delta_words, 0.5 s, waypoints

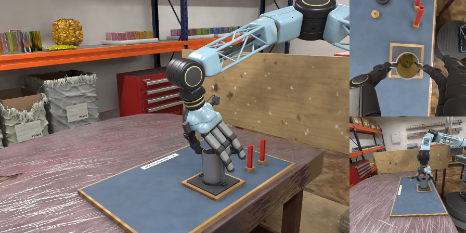R 100 386 891, 27 94 22, 69 -3 -73, 81, tips 0 -54 176, 30 95 176, 0 51 178, -30 94 176. Base. Camera 523, -1 29 96, 100 3 0

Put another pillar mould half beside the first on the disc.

R right 1 down 3 away 2 tipnear 1 tipleft 1 close 15t500525496i500499500m500461491r500500500 B500500500
